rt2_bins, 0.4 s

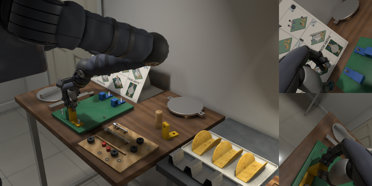R 279 127 89, 4 3 -100, -16 99 2, 11, tips 16 32 125, 24 58 126, 7 57 126, -11 43 56, -22 42 51. L 510 250 132, 0 0 -100, -91 42 0, 29, tips 15 -25 124, 24 -69 126, 6 -69 126, -10 -40 66, -21 -39 59. Base. Camera -164 -884 699, 55 70 -46, 79 -61 0

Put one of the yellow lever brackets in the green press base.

0 129 126 134 128 128 127 187 128 121 128 128 136 128 128 136 128 127 128 129 128 127 129 128 128 128 128 128 128 176 128 128 128 128 128 128 128 128 128 128 128 128 128 128 128 128 128 128
